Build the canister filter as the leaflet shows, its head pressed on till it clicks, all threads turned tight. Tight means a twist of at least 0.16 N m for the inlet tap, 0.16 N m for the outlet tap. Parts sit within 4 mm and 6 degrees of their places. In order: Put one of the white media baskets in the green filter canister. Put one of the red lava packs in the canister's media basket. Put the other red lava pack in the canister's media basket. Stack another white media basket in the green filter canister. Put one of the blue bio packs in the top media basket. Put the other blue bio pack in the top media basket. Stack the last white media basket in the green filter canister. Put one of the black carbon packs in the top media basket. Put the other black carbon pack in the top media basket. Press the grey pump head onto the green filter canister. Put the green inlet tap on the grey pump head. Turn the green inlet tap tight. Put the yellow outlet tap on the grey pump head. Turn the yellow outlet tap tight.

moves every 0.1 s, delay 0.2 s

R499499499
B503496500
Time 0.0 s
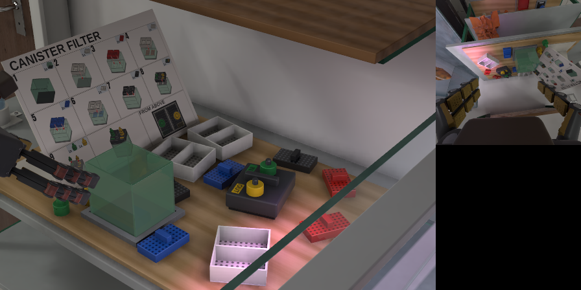C530 R442635460546564562425490566132e353505433

B510487500
B519474500
B527463500
B533455500
B536452499
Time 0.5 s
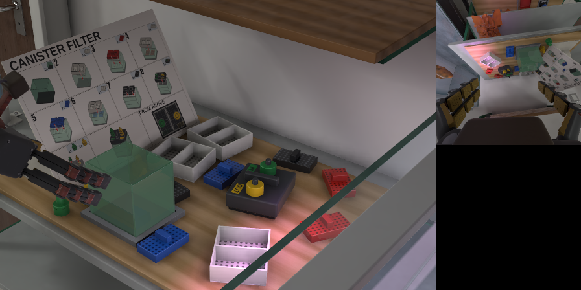C530 R452635457546564561425491566132e364505430

B535453499
B531459500
B524469500
B514482500
hold
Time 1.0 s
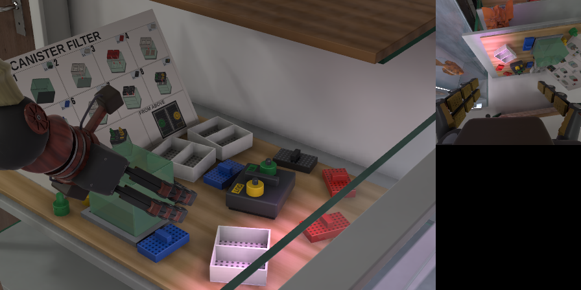C530 R479636450545564562425490566132e388505423

R495497501
hold
hold
hold
hold
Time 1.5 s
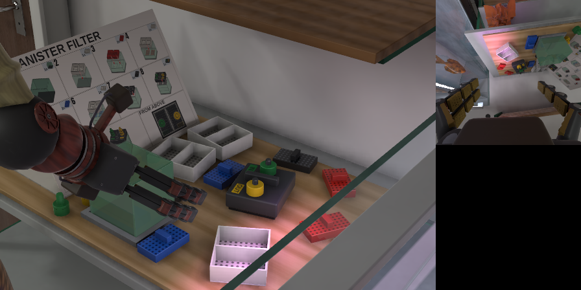C530 R480635450546564561425490566132e391505422

hold
hold
hold
hold
R501496503496496497460
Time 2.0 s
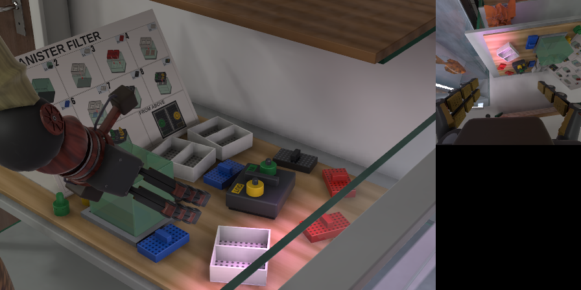C530 R480635450546564562425490566132e391505422

R503492507491492493460
R505488512486488489460
R505486515483485487500
R506485517481483486500
R507485517481483487460
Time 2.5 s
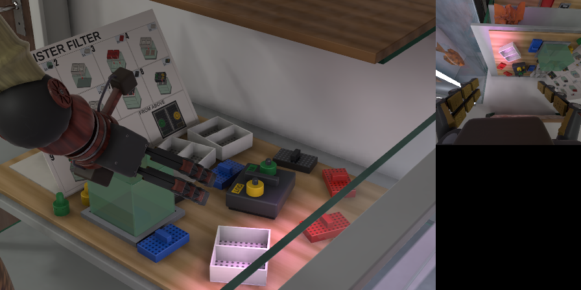C530 R482632454545569557416511553127e384505424

R508485516481482488460
R508484516482482488460
R508485516482481488460
R506485516482481489460
R507485516482481489460
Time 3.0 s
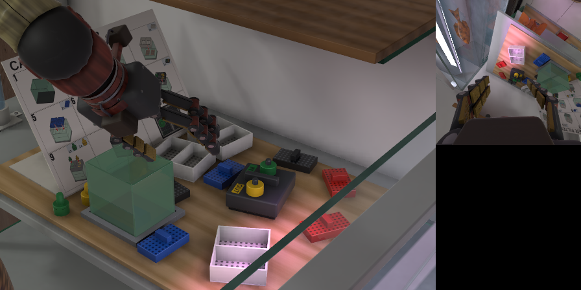C530 R487625463545577546411542516083e378503422

R507485516482481490460
R507487515483481490468
R507487515483482491500
R505488514484482491500
R505489514485483491500
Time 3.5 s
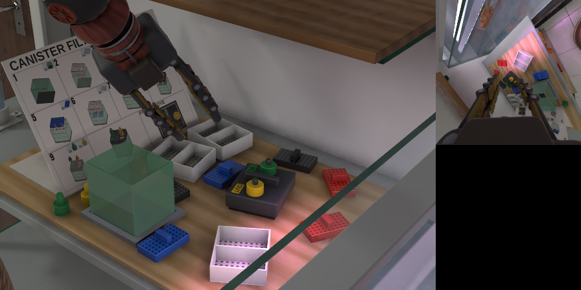C530 R491619471545582535422555471037e380498421

R505490512486484491500
R505490512486484492500
R505490512486484492500
R506490513486485491500
R506491513485485491500
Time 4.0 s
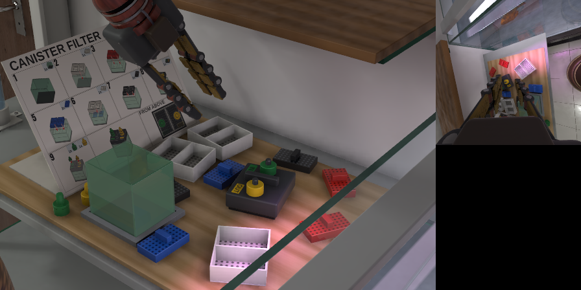C530 R494614478548584527443553437033e384496421

R506491514485484491500
R506491514484483490500
R506491514484483490500
R506492514483483490500
R506491514483484491500
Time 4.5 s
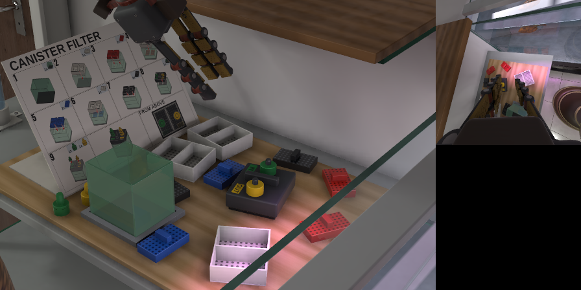C530 R497610486555582518472538412033e387496423

R505493511486487492500
R503494508490491494500
R501496503495495497500
hold
hold
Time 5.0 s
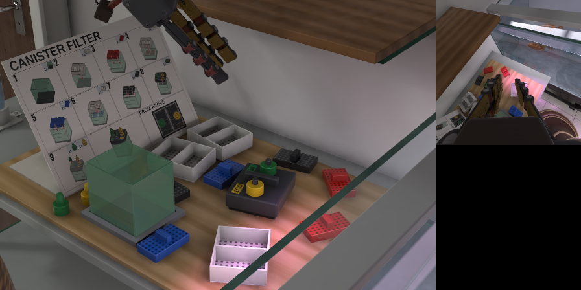C530 R499608492561578512494520402033e390497425

hold
R500499498
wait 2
R500498497
hold
R499498497
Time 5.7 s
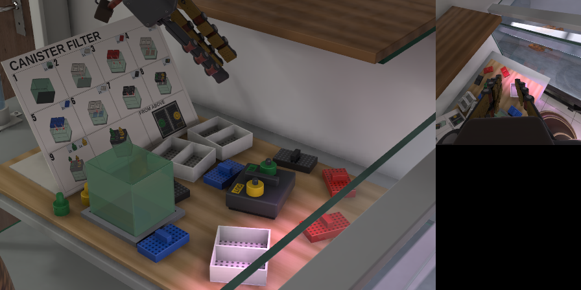C530 R500608492561578513494520402033e390497425

hold
hold
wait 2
R500502498e502503502
R500506498e502508502
R500511498e502513502
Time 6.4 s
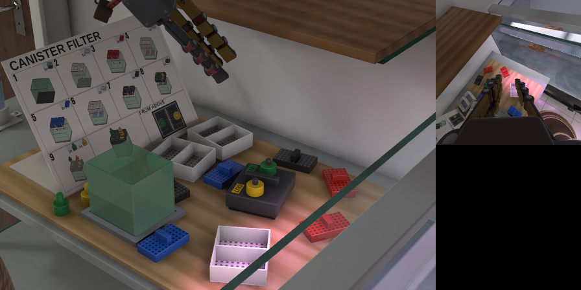C530 R500608491561578513494520402033e390497425

R500514499e502517502
R500518499e502520502
R499522498e503522502
R499526498e504523503
R500525498e504523503
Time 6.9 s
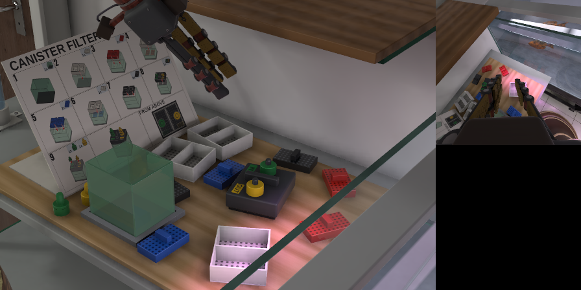C530 R500617491561578513494520402033e390506425

R500523498e503523503
R500520498e502522501
R499520498e502522502
R499519499e502522501
R500520499e502522502
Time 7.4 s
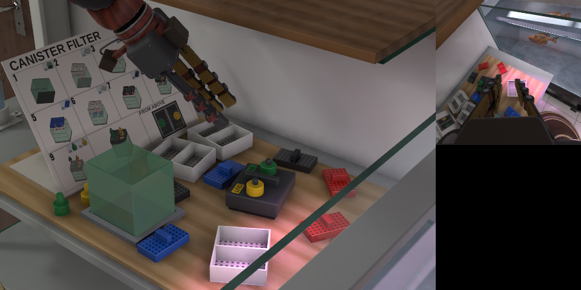C530 R500629491561578513494520402033e391517425

R500521499e502523502
R500521498e502523501
R499521498e502523501
R499520498e502522501
R500520498e502522502
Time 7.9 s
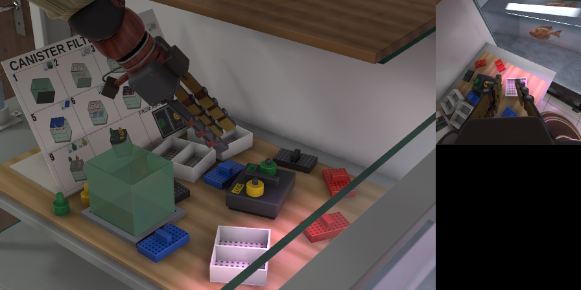C530 R500640491561578513494520402033e391528425

R500521499e502522502
R500521499e502523502
R499522499e502523502
R500520498e501523501
R500521498e502523502
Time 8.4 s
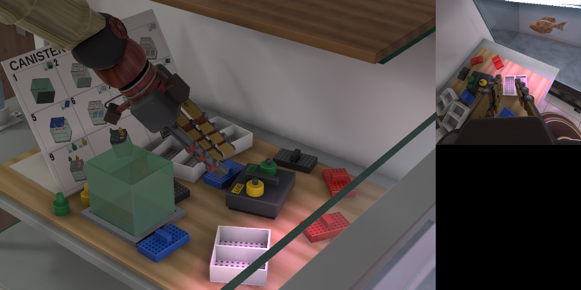C530 R500652491561578513494520402033e391540425

R500520498e501523501
R499521499e502523501
R499522499e502523502
R500522499e502522502
R500521498e502522502
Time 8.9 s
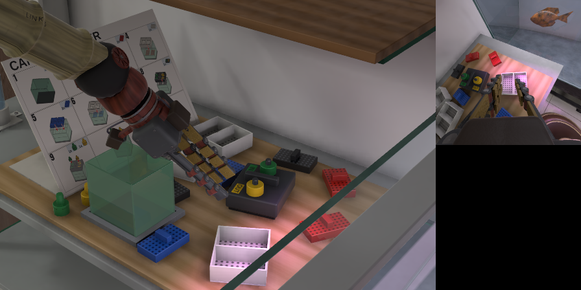C530 R499663491561578513494520402033e391551425

R500520498e502522501
R499520498e501522501
R500520499e502522502
R500519499e502522502
R500520499e502522502
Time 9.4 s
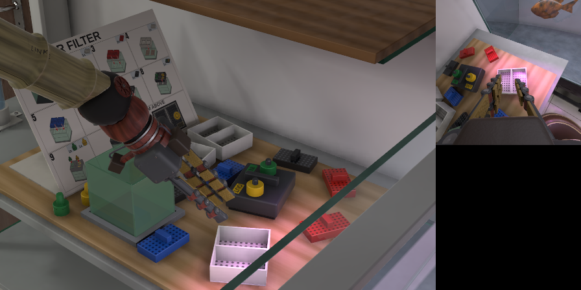C530 R499674491561578513494520402033e391562425

R499518499e501522501
R499515499e500521500
R500510499e499517499
R500507498e501512499
hold
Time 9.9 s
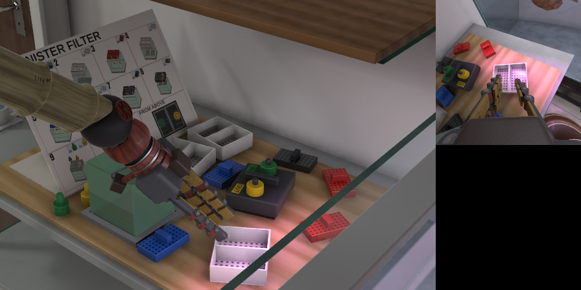C530 R499683491561578513494520402033e390573425

hold
hold
R505501500498500503500
R512503500496501507500
R521505501493502512500
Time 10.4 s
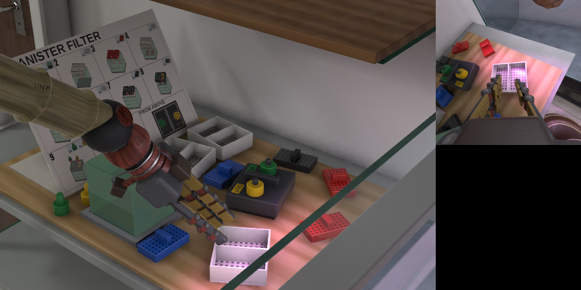C530 R500684491560579512494519402033e391574425

R525507502491502516500
R526510503490502517500
R523514502491502516500
R514519500494501510500
R506521499
